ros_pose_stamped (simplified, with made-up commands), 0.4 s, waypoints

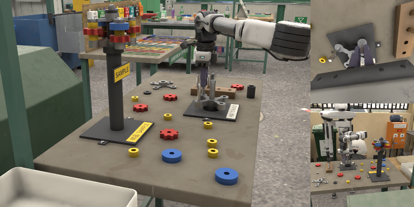R 750 -186 942, 0 0 -100, -30 -95 0, 11. Base. Camera 903 983 1265, 2 -94 -33, -100 -2 0
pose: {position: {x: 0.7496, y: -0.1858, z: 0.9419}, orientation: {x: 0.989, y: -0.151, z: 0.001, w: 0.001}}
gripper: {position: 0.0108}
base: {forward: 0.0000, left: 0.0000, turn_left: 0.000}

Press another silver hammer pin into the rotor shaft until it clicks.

pose: {position: {x: 0.7506, y: -0.1850, z: 0.9358}, orientation: {x: 0.989, y: -0.150, z: -0.001, w: -0.001}}
gripper: {position: 0.0057}
